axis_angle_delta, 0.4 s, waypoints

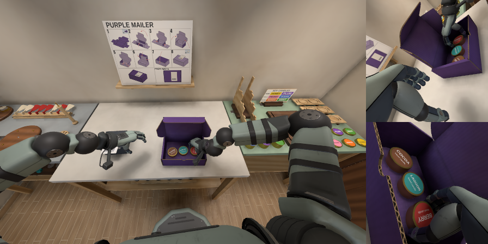R 446 -109 21, 1 0 -100, 92 40 1, 47, tips 13 8 105, 18 68 105, 3 68 105, -10 62 103. L 438 165 140, 11 -14 -98, -60 78 -18, 63, tips 12 -2 105, 17 -77 106, 3 -77 105, -10 -77 103. Base. Camera 132 -8 627, 66 -8 -75, -11 -99 0

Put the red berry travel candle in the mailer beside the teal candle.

right position: 0.0 0.0 0.0; rotation: 0.12 0.17 0.98 0.4; gripper: 5.0; thumb: 0.1 -0.2 0.0; index: 0.0 0.1 0.0; middle: 0.0 0.1 0.0; ring: 0.0 0.2 0.0
left position: 0.0 0.1 0.0; rotation: 0.40 0.21 0.89 0.6; gripper: 6.3; thumb: 0.0 0.0 0.0; index: 0.0 0.0 0.0; middle: 0.0 0.0 0.0; ring: 0.0 0.0 0.0
base: 0.0 0.0 0.0
